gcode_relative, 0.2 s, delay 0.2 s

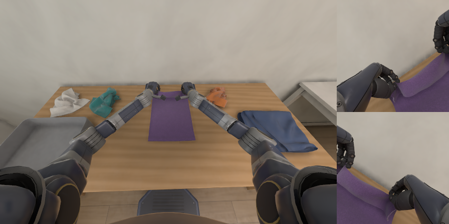R 728 -106 883, 53 15 -83, 84 7 54, 0, tips 17 49 121, 20 61 126, 3 55 125, -12 50 122, -27 51 109. L 736 81 880, 53 -15 -84, -84 7 -54, 0, tips 16 -47 122, 30 -54 125, 4 -56 126, -12 -49 122, -27 -51 109. Base. Head 0 52. Camera 110 0 1427, 62 0 -79, 0 -100 0

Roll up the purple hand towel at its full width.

G4 P0
